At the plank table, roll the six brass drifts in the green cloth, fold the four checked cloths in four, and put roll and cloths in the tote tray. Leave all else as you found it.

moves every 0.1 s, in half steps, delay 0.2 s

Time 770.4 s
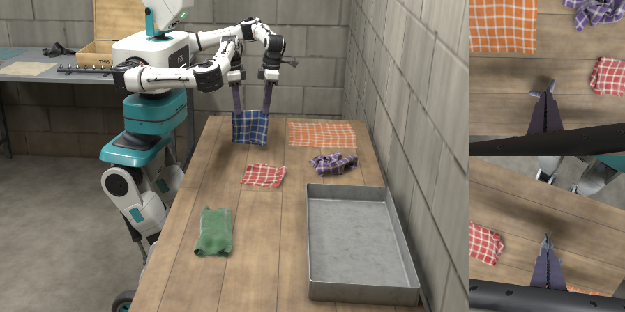C525 R503684750511599502490499599003e480627676 L529683752490600500510501401002e517619826

R475496457500466504500 L464496486501466506500e498488496
R475496455500466504500 L464496484501466506500
R475498455500466504500 L464498484503466506500
R475498455500466504500 L464498484502466504500
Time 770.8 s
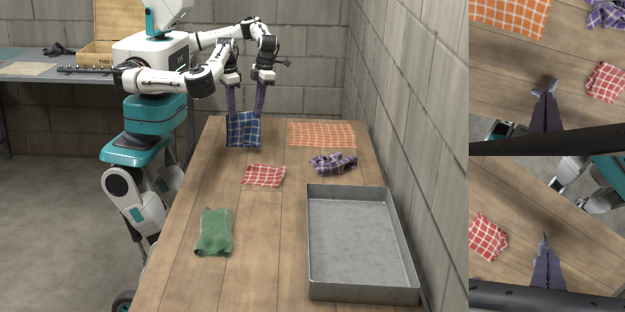C525 R497683740508600506465497594003e473628665 L521683749487599497535502406002e517617825

R475498457500466504500 L464498484500468504500
R475498457500468504500 L464498482501468506500
R475500457499472506500 L461498478499470506500
R473502457497474508500 L457500473499474506500e497490488
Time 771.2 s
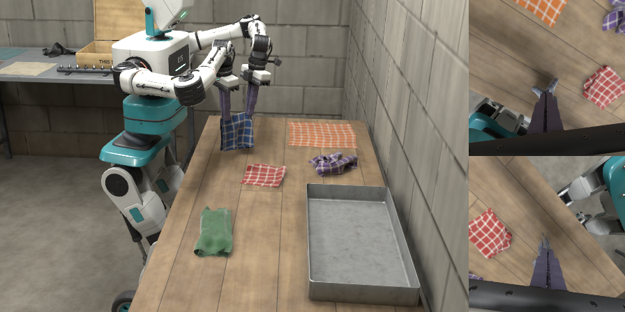C525 R491682730504600508442495581003e466631655 L513682746485599495558504418002e517615824

R473500459497476508500 L454500471499478508500e496490484
R473500459497476508500 L456500469497478508500
R473502459497476506500 L456500469497476506500
R473502457497476506500 L454500471499476506500
